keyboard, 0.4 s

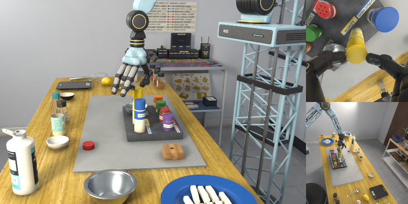R -61 356 1280, 0 100 0, -65 0 -76, 37, tips 0 -33 158, 30 113 167, 0 27 161, -30 104 171. Base. Camera 1455, 1 31 95, 100 -2 0

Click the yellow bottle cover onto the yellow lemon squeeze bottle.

> f10 x15
